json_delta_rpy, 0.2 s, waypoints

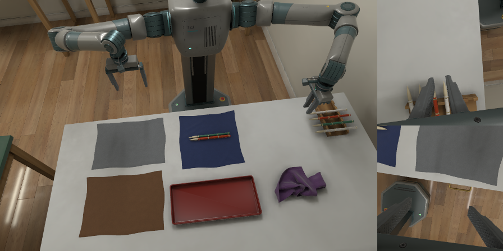R 363 -375 1073, 0 0 -100, 0 -100 0, 128. L 537 464 950, 0 -1 -100, -100 0 0, 26. Base. Camera 1136 -133 1934, -51 1 -86, 11 99 -6

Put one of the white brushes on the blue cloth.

{"right": {"position": {"x": 0.0, "y": 0.0, "z": 0.2}}, "left": {"position": {"x": -5.2, "y": 54.4, "z": 0.0}, "rotation": {"roll": 0.4, "pitch": 0.0, "yaw": 0.0}}, "base": {"forward": 0.0, "left": -0.1, "turn_left": 0.0}}
